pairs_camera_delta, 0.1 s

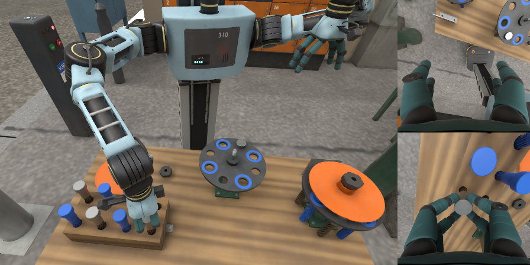R -134 224 548, -2 72 69, -30 -67 68, 13, tips 19 -15 131, 19 13 131, -19 12 131, -19 -13 131. L 354 -207 629, -2 72 69, -98 12 -16, 112, tips 19 66 131, 19 -66 131, -19 -66 131, -19 66 131. Base. Camera 1441, 2 -72 -69

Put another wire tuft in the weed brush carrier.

R: position x=+0 y=+0 z=+0 grip=-13 thumb thumb_x=+0 thumb_y=+15 thumb_z=-7 index index_x=+0 index_y=-20 index_z=-11 middle middle_x=+0 middle_y=-19 middle_z=-10 ring ring_x=+0 ring_y=+20 ring_z=-10 | base forward=+0 left=+0 turn_left=+0.0
